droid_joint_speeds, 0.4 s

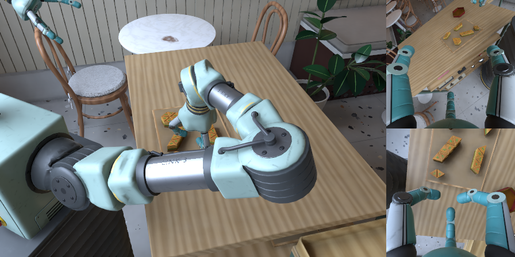R joints -16 112 28 138 -96 75 -77, 359 -298 150, 27 19 -94, 39 -92 -7, 32, tips 0 -30 136, 19 11 130, -18 11 130. L joints 76 54 -26 106 -101 110 -130, 456 211 324, 24 -78 -58, -92 -38 12, 142, tips 0 82 147, 71 -41 147, -71 -41 147. Torso joints 305. Base. Camera -219 -579 738, 67 34 -66, 44 -90 0

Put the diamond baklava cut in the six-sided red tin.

[-0.48, 0.57, 0.18, 0.03, -0.06, -0.20, 0.60, 0.92, 0.000, 0.028, -0.012, -0.020, -0.012, -0.014, 0.020, -0.012, -0.013, 0.00, 0.00, 0.00, 0.00, 0.00, 0.00, 0.00, 0.00, 0.000, 0.000, 0.000, 0.000, 0.000, 0.000, 0.000, 0.000, 0.000, 0.000, 0.000, 0.000, 0.000]
